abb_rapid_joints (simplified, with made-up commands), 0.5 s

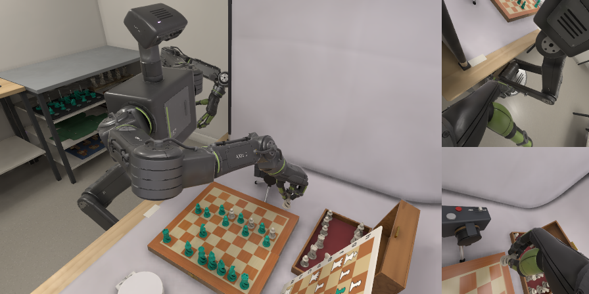R joints 109 40 -115 111 71 -43 47, 494 -87 872, 2 1 -100, 82 57 2, 4, tips 14 37 125, 25 56 126, 6 57 125, -10 42 58, -22 41 53. L joints 85 137 -106 137 112 -99 -19, -15 347 855, -85 -20 -48, -49 63 60, 96, tips 15 12 123, 21 -106 124, 4 -106 125, -13 -107 122, -28 -104 102. Torso joints 314. Base. Camera 528 -740 1453, -30 78 -55, 94 35 -1
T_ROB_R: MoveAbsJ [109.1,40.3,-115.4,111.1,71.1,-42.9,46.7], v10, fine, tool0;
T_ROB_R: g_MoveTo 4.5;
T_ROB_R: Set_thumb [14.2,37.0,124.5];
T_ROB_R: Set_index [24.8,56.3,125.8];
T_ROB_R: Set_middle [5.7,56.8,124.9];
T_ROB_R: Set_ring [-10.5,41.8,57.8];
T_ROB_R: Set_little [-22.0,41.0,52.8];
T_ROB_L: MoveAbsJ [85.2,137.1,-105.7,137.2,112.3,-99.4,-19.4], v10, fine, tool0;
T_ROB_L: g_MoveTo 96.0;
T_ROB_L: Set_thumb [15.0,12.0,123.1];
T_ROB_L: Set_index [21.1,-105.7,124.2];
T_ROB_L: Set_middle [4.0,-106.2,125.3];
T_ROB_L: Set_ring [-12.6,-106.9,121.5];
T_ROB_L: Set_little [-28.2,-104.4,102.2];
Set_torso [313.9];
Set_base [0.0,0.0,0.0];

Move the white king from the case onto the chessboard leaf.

T_ROB_R: MoveAbsJ [108.0,43.1,-117.0,122.1,58.4,-48.6,63.8], v150, fine, tool0;
T_ROB_R: g_MoveTo 0.0;
T_ROB_R: Set_thumb [15.6,45.3,121.7];
T_ROB_R: Set_index [23.4,50.6,123.9];
T_ROB_R: Set_middle [5.6,53.2,123.3];
T_ROB_R: Set_ring [-10.6,42.0,57.6];
T_ROB_R: Set_little [-21.7,41.0,52.7];
T_ROB_L: MoveAbsJ [85.2,137.0,-105.8,137.1,112.2,-99.3,-19.5], v10, fine, tool0;
Set_base [-0.1,0.0,0.0];
